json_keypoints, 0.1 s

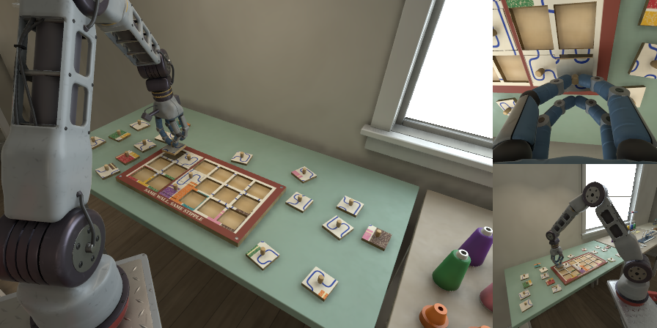R 767 -292 64, -3 -12 -99, 84 54 -9, 6, tips 18 -10 146, 18 12 146, -18 5 145, -18 -5 145. Base. Camera -123 -160 604, 74 -32 -59, -39 -92 1
{"arm": {"points": [770.7, -277.6, 183.4, 756.3, -299.3, 65.5, 778.3, -285.0, 63.1], "thumb": [18.3, -10.4, 146.0], "index": [18.4, 11.9, 146.3], "middle": [-18.4, 5.5, 145.2], "ring": [-18.4, -5.2, 145.4]}, "base": [0.0, 0.0, 0.000]}

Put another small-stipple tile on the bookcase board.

{"arm": {"points": [771.2, -277.4, 180.6, 759.5, -297.4, 62.4, 776.2, -286.5, 60.6], "thumb": [18.2, 2.1, 140.5], "index": [18.4, -7.0, 137.7], "middle": [-18.4, -11.1, 136.4], "ring": [-18.4, 11.4, 136.6]}, "base": [0.1, 0.1, 0.000]}
